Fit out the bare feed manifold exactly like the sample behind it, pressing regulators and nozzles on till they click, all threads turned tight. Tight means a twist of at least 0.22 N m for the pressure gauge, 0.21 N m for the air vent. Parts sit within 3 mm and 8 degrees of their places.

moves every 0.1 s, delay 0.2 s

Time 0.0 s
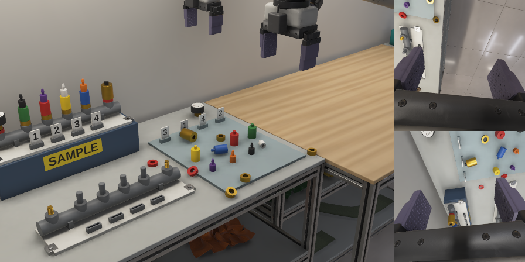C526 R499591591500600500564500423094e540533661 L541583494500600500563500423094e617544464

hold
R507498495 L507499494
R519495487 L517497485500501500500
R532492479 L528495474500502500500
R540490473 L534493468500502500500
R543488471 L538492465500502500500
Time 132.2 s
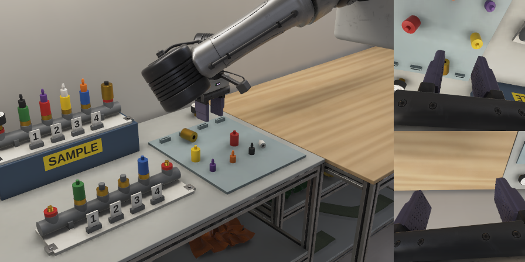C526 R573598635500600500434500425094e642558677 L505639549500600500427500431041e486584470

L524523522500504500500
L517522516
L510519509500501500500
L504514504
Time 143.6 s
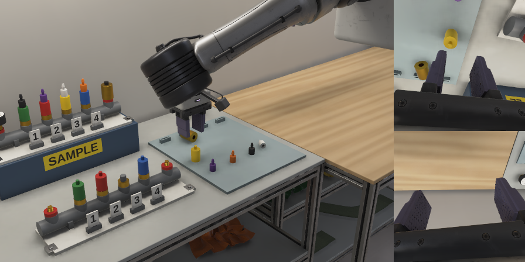C526 R573598635500600500434500425094e642558677 L492647540500600500424500436037e487578461

L501507501
L500502500
hold
hold
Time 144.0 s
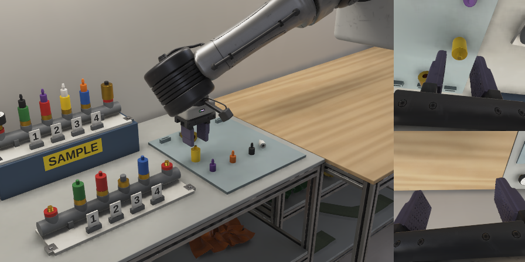C526 R573598635500600500434500425094e642558677 L494653542500600500422500437037e487582464

L500509499500500500504
L500519499
L501523500
L501521500
L500517500
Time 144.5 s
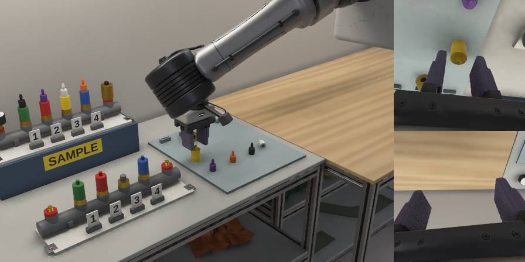C526 R573598635500600500434500425094e643558677 L493657542500600500422500437037e488584465

L499513500
hold
L500502500
hold
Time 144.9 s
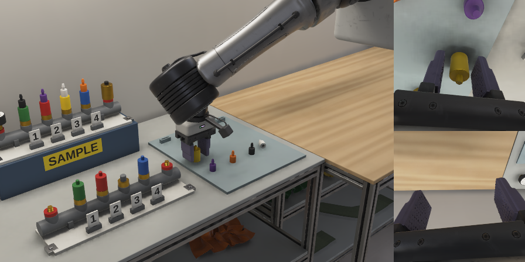C526 R573598635500600500434500425094e643558677 L494665542500600500422500437041e490587466

hold
L500500500500500500460
hold
hold
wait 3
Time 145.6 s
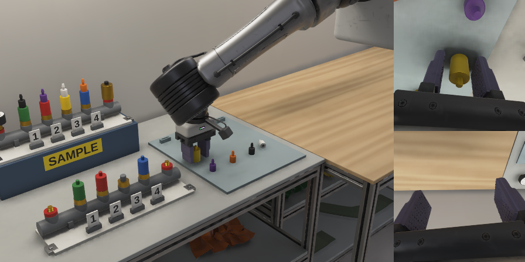C526 R573598635500600500434500425094e643558677 L494665542500600500422500437041e490588466

hold
hold
L499492499
L499478499
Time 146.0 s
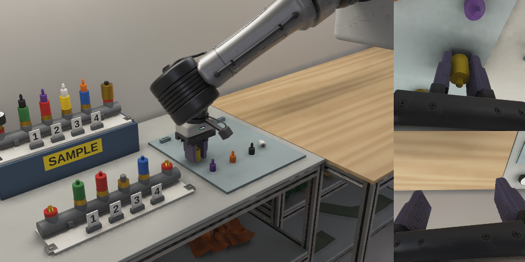C526 R573598635500600500434500425094e643558677 L494665542500600500422500437024e490588466

L495464495
L489455489
L483454480
L477458473
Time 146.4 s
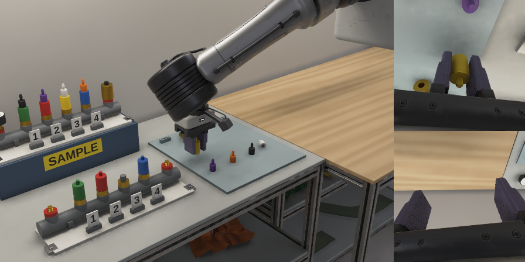C526 R573598635500600500434500425094e643558677 L493657541500600500422500437024e488584464

L473466468
L469473465
L467479462
L466485460
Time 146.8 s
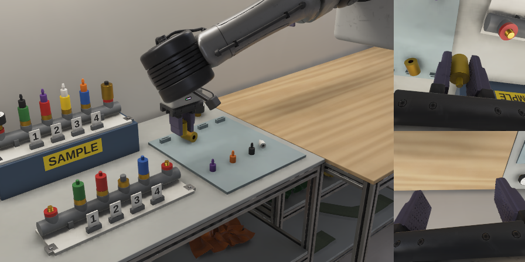C526 R573598635500600500434500425094e643558677 L484639530500600500422500437024e488570452

L464491459
L464498459
L465505460
L467512462
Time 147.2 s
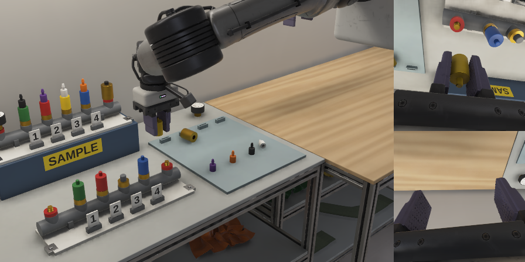C526 R573598635500600500434500425094e643558677 L470633514500600500422500437024e491557441

L473519468
L480524477
L488524486
L494521493
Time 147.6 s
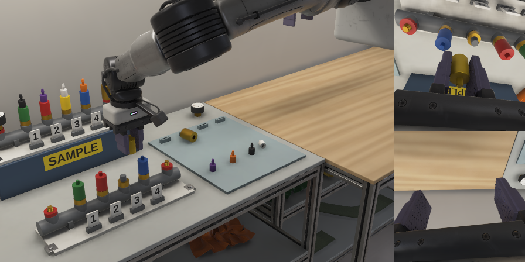C526 R573598635500600500434500425094e643558677 L456637498500600500422500437024e494553437

L498514497
hold
hold
L500500501
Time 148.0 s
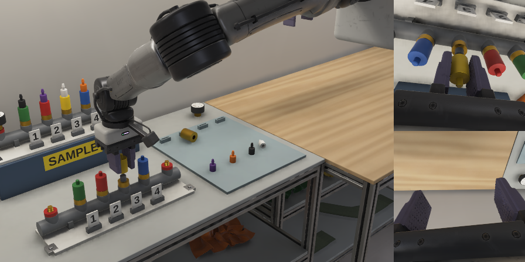C526 R573598635500600500434500425094e643558677 L453646494500600500422500437024e493556438

hold
L500501500500501500500
L500503500500503500500
L501505500500505500500
L501505500500511500500
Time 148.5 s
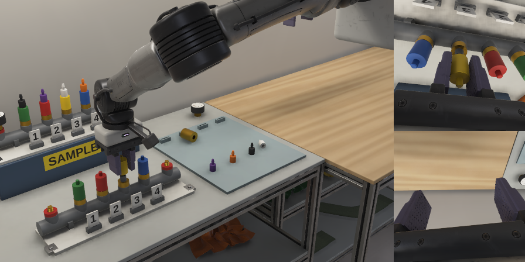C526 R573598635500600500434500425094e643558677 L452646494500600500422500438024e493556438

L500504500500517500500
L499503500500519500500e498498502
L500503500500519500500
L500503500500515500500
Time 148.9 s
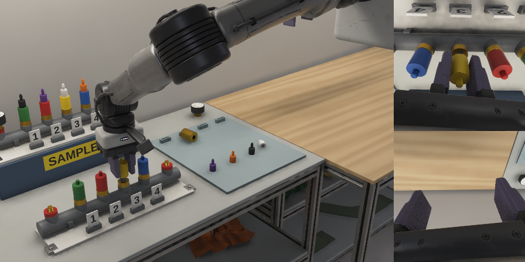C526 R573598635500600500434500425094e643558677 L453648494500600500412500453024e493557439

L500505500500510500500
L500506500500507500500
L500505500500506500500
hold
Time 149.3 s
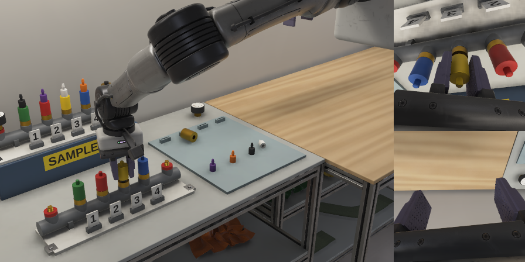C526 R573598635500600500434500425094e643558677 L453650494500600500404500471024e492557440

hold
L502503500
L504507499500500499500
L506510499499501498500
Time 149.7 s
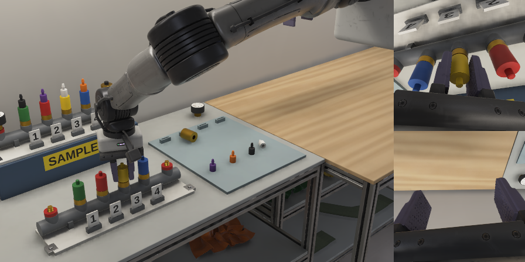C526 R573598635500600500434500425094e643558677 L453651494500600500403500475024e492558440

L507514499
L509517498499500498500
L510518498
hold
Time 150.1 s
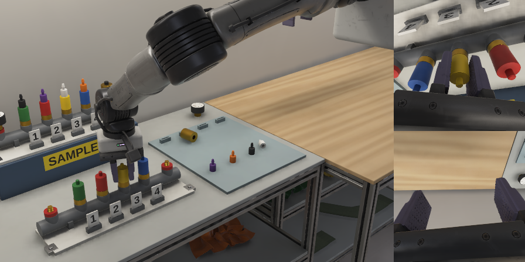C526 R572598635500600500434500425094e643558677 L453651494500600500403500476024e492558440

hold
L507513499
L505507499500500499500
L502503500500500500500
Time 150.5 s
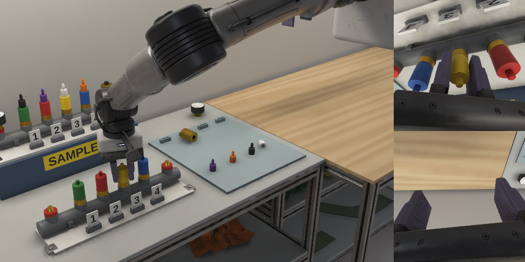C526 R572598635500600500434500425094e643558677 L453651494500600500403500476024e492558440

L501499500500500500500
L500498500
hold
hold
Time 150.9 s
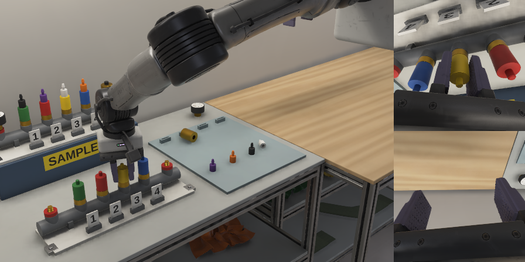C526 R573598635500600500434500425094e642558677 L453651494500600500403500476024e492558440

L500500500
hold
hold
hold
L500500500500500500513
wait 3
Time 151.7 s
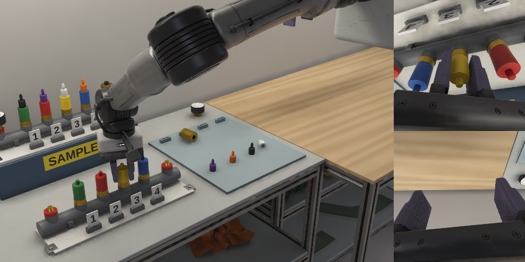C526 R573598635500600500434500425094e643558677 L453651494500600500403500476024e492558440

hold
hold
L500499500
L500488500
L500473501
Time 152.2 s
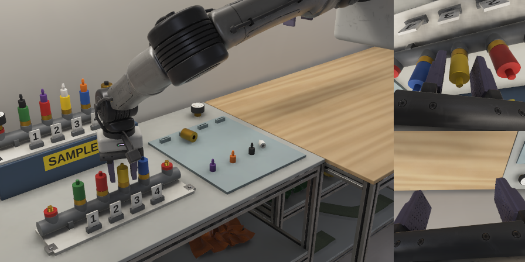C526 R573598635500600500434500425094e643558677 L453651494500600500403500476037e492558440

L503463508498498500500
L509460518495496499500
L515468530491493497500
L520478539489491496500
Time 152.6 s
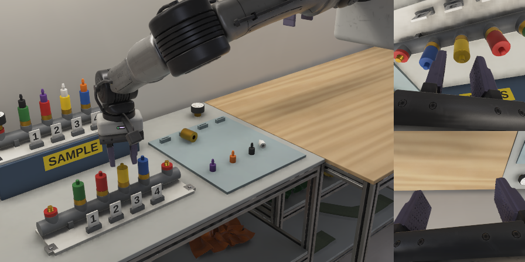C526 R573598635500600500434500425094e643558677 L454640496500600498403500474037e493554438

L523487545487490495500
L523492546487490494500
L524497547487489494500
L524500547487489494500
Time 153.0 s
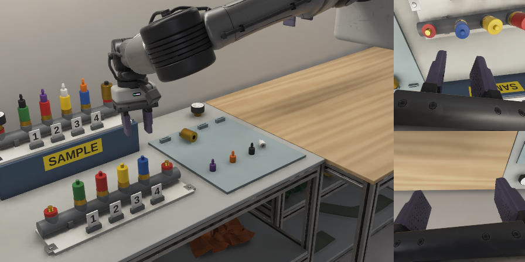C526 R573598635500600500434500425094e642558677 L462631513507598482408500462037e488559446

L524503547487490493500e486525554
L524505546488490492500e489522555
L524508546488490492500e491515556
L525510546489490492500e491506558
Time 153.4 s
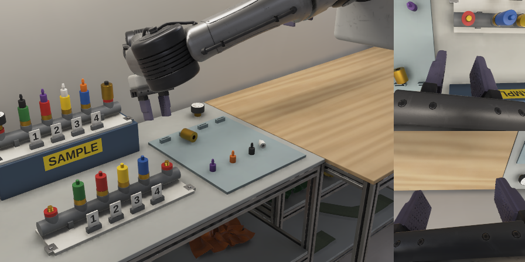C526 R573598635500600500434500425094e642558677 L472631532521592466415500448037e482571467

L524512546489490492500e493500557
L523515544490490492500e497502558
L521519541491491492500e503505555
L519522538492492492500e510513550
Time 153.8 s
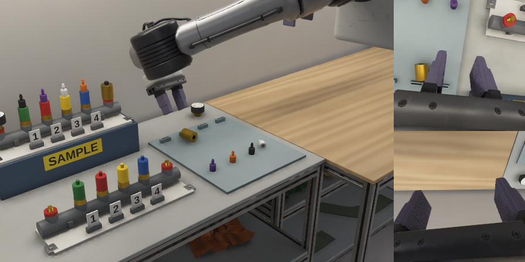C526 R573598635500600500434500425094e642558677 L482635552537582456423500436037e478575491

L516524530494493494500e513516540
L513525522496495496500
L507522512498497498500
L503518506499499499500
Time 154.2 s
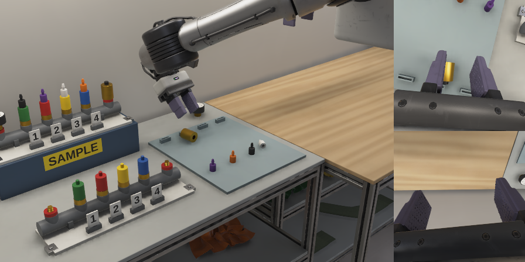C526 R573598635500600500434500425094e642558677 L489645566550572452431500428037e481580512

L500511502
L500505500500500500500
hold
hold
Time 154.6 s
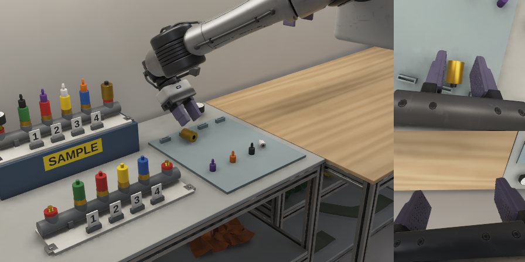C526 R573598635500600500434500425094e642558677 L491651569552571452432500426037e485584519

L500509500500499500511
L500519500
L501524500
L501523500
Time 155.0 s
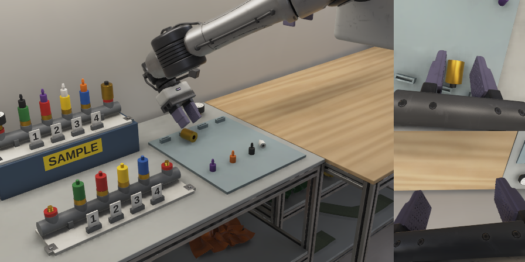C526 R573598635500600500434500425094e643558677 L491654569552571452433500426037e485585519

L500519500
L500513500
L500507500
hold
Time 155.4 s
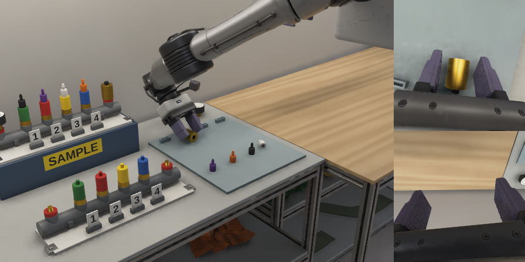C526 R573598635500600500434500425094e643558677 L491662569553571452433500426048e489589523

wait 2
L500500500500500500460
L500500500500500500460
L500500500500500500460
hold
L500500500500500500460
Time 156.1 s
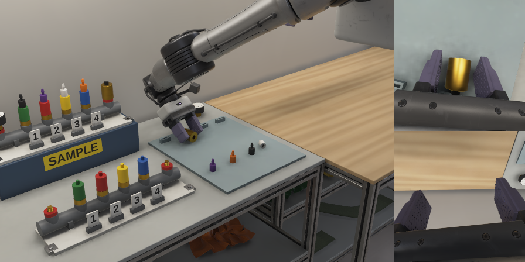C526 R573598635500600500434500425094e643558677 L491663569552571452433500426048e490590524

L500500500500500500463
hold
hold
L499493497502500501500
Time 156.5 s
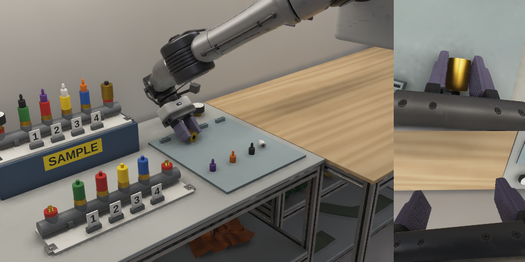C526 R573598635500600500434500425094e643558677 L491663569552571452433500426032e490590524

L498481492505500504500
L494474483509499510500
L492475473514498516500e475475437
L491480466518498520500e479473428
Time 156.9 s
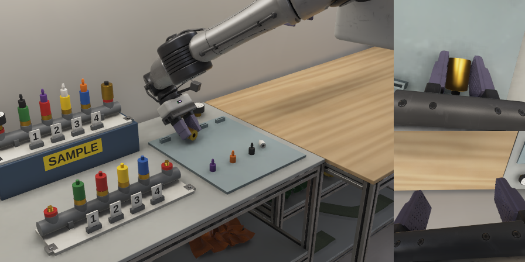C526 R573598636500600500434500425094e643558677 L491660568550574455433500426031e487588519

L491484463519498522500
L491487463519497522500
L491488464520498522500
L490490464520498523500
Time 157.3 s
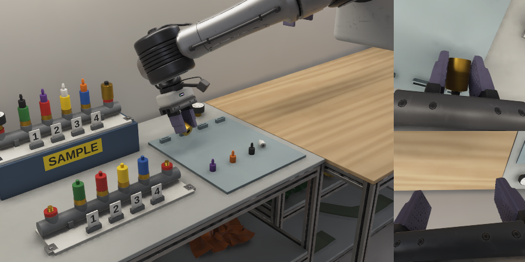C526 R573598635500600500434500425094e643558677 L487651555528593475435499424031e479578490

L490491463519498523500
L490492463519498523500
L490493464519498524500
L489494464518498524500
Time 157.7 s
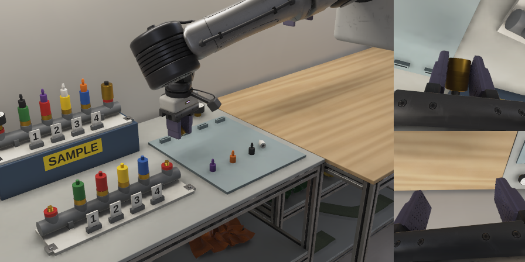C526 R573598635500600500434500425094e643558677 L483647539495600504438500422031e482569462

L490496465517498523500
L490499468516499521500
L492502472514499518500
L494506478511499515500
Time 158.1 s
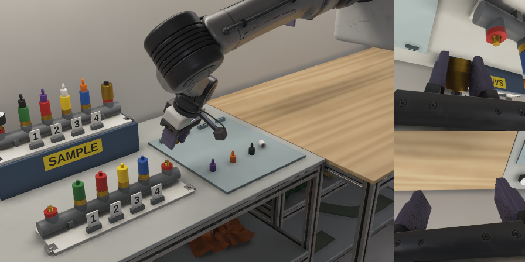C526 R573598635500600500434500425094e643558677 L479645524462588528440500420031e492561442

L496510486507499510500
L498510493504500506500
L499505498502500503500
hold
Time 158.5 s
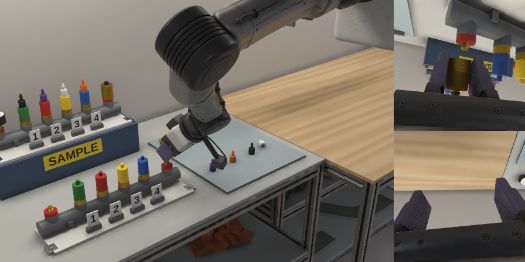C526 R573598635500600500434500425094e643558677 L476647514445573540441500419031e496558435

hold
hold
hold
L500501500
L499503500
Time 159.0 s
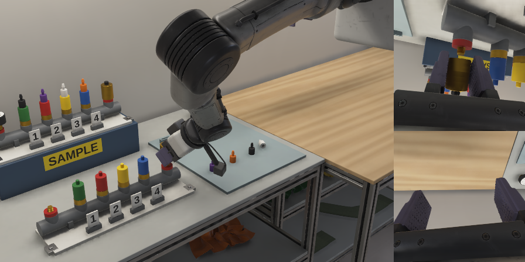C526 R573598635500600500434500425094e642558677 L476648514443571542441500419031e496559435

L499505500
L500504500
L500503499
L500502499
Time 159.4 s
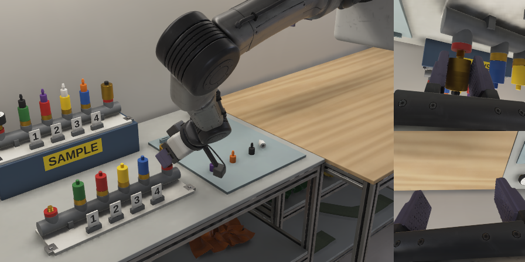C526 R573598635500600500434500425094e642558677 L476650514443571542441500419031e496560436

L500501500
L500501501
hold
L499501500
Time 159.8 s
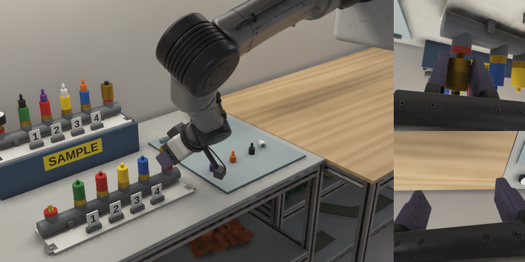C526 R573598635500600500434500425094e642558677 L476651513443571542441500419031e496561436

hold
L499501500
L499501500
hold
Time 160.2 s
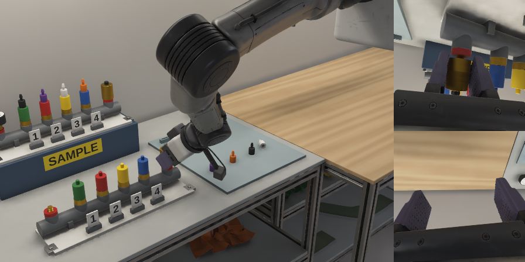C526 R573598635500600500434500425094e642558677 L476651514443571542441500419031e496561436

hold
L500500500
hold
hold
hold
L500500500500500500510
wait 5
L500500500499496498500
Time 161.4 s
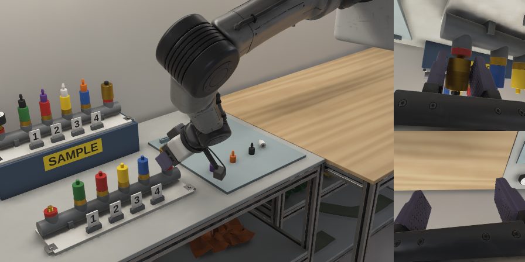C526 R573598635500600500434500425094e642558677 L476651514443571542441500419039e496561436

L499500500496486494500
L499500500494476490500
L499500501494468485500
L500500500495463482500
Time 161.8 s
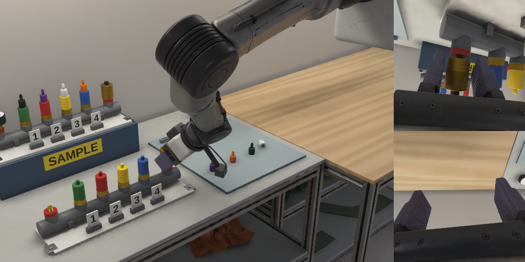C526 R573598635500600500434500425094e642558677 L476651513442574535448500414041e496562437

L500499500497460480500
L500499499500460480500
L501498499503460480500
L501498499505461481500e495497505
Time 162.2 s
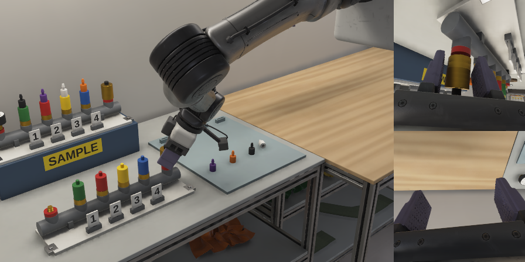C526 R573598635500600500434500425094e642558677 L476651513453588502497501400041e492567443

L501498500507463482500
L500498500509466485500
L501498500509470488500
L501498500508476491500
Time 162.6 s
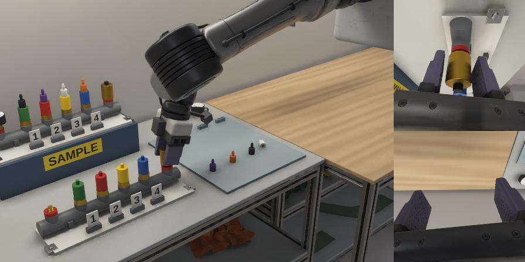C526 R573598635500600500434500425094e642558677 L476650513482598490552501414041e490567446

L500499500506482494500
L500499500504488497500
hold
L500500500501499499500
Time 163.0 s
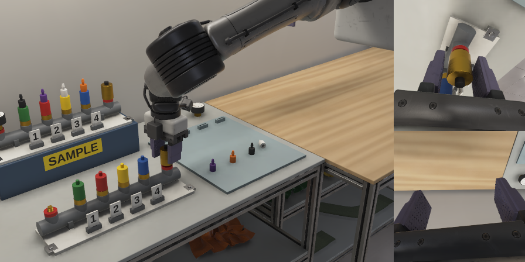C526 R573598635500600500434500425094e642558677 L476650513499600498579500439041e491565444

hold
L500500500500500500500
hold
hold
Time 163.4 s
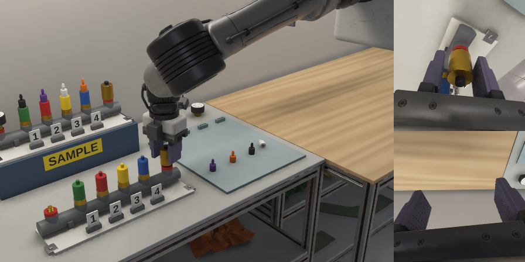C526 R573598635500600500434500425094e642558677 L476649513500600500582500443041e491564443

L500500500500500500460
hold
hold
hold
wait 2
